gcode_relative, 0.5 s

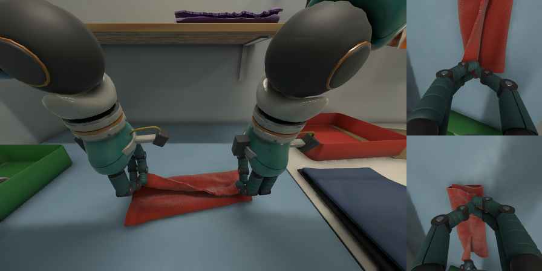R 404 -87 67, 26 3 -96, -96 -12 -27, 0, tips 0 -5 144, 12 3 146, -12 3 146. L 405 139 70, 27 3 -96, -95 -12 -27, 0, tips 0 8 146, 12 0 145, -12 -8 148. Base. Head 0 29. Camera 199 0 289, 88 0 -48, 0 -100 0

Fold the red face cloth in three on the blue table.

T1 G91 G1 X-0.6 Y1.0 Z2.6 A-0.1 B1.0 C0.6 S0.0
T1 M100 (thumb) 0.0 -3.7 2.1
T1 M100 (index) 0.0 2.1 1.4
T1 M100 (middle) 0.0 2.4 1.9
T2 G91 G1 X-0.7 Y-0.1 Z2.7 A0.1 B1.0 C0.5 S0.0
